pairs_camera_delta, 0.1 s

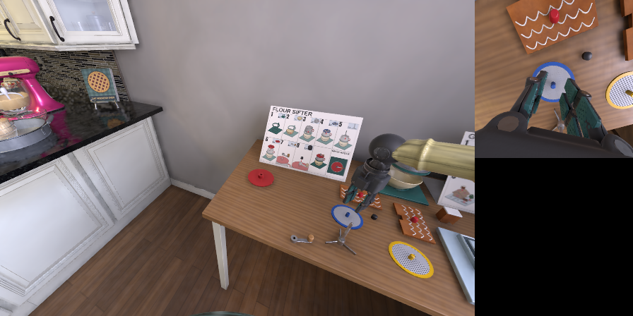R 431 160 638, 0 81 58, 46 52 -72, 35. Base. Camera 1396, 0 -81 -58

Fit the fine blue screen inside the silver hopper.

position x=-7 y=+11 z=+0 rotation rx=-0.2 ry=-0.2 rz=+0.3 | base forward=+0 left=+0 turn_left=+0.0
